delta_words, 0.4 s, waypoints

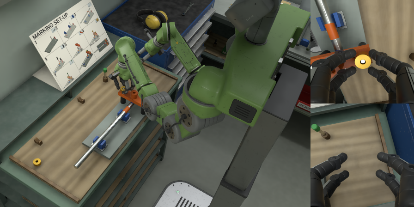R 56 1134 1318, -37 87 32, 65 0 76, 52, tips 19 -34 146, 18 35 147, -18 34 146, -18 -34 146. L -38 1179 1128, 0 100 0, -71 0 71, 21, tips 19 19 147, 18 -19 146, -18 -19 146, -18 19 146. Base. Camera 1315, 7 75 66, 100 -10 0

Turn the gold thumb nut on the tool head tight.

Rt500500500i500500500m500500500r500500500 L down 1 away 1 ccw 54 close 1t500501500i500500500m500499500r500500500 B500500500
